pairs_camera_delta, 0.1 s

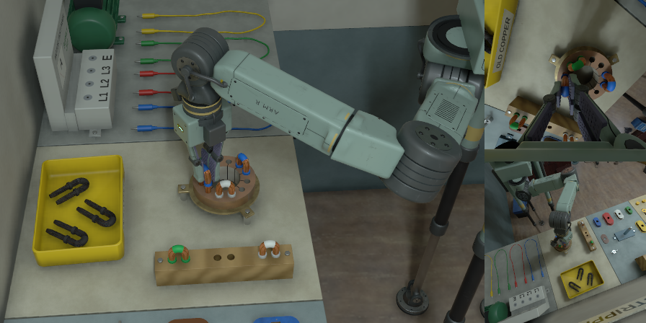R -66 14 1222, -1 70 71, 83 -39 40, 11. Base. Camera 977, 1 -70 -71

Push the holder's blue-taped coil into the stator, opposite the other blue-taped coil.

position x=+0 y=+12 z=+12 grip=-10 | base forward=+0 left=+0 turn_left=+0.0
